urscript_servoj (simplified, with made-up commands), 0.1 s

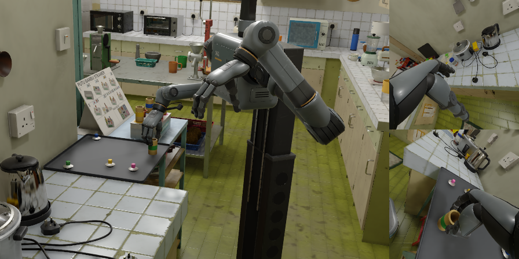R joints -45 31 6 136 52 -57 -36, 299 -320 66, 1 0 -100, 82 57 1, 36, tips 16 19 124, 26 71 125, 6 71 125, -13 40 66. L joints -13 63 55 131 81 -102 16, 382 471 457, 0 0 -100, -100 0 0, 96, tips 17 13 122, 29 -106 123, 6 -107 125, -18 -107 121. Torso joints 799. Base. Camera 879 1476 791, -38 -87 -33, -92 38 5
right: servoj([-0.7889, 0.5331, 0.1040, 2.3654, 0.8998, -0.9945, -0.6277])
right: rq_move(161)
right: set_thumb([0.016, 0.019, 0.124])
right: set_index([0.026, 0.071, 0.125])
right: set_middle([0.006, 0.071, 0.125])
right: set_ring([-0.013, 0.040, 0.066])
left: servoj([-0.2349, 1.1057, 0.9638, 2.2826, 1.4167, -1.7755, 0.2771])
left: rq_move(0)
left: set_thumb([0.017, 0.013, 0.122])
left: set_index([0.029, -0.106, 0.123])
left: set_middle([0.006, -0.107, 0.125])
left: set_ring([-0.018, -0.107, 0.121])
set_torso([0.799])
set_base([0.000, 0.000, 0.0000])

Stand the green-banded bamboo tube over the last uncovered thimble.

right: rq_move(201)
right: set_thumb([0.017, 0.025, 0.123])
right: set_index([0.026, 0.068, 0.124])
right: set_middle([0.006, 0.068, 0.124])
right: set_ring([-0.013, 0.040, 0.067])
set_base([0.000, 0.000, 0.0001])
